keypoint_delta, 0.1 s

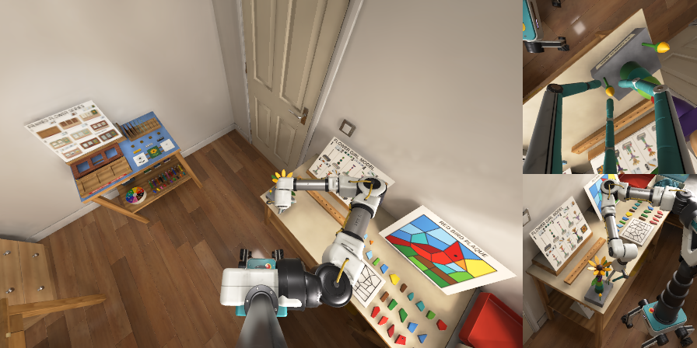R 141 1049 379, 15 95 26, 41 -30 86, 39, tips 0 -26 199, 22 13 200, -22 13 199. Base. Camera 1153, 0 87 49, 100 0 0

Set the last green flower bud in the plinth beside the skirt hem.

R498488497t500500500i500500500m501500500 B500500500
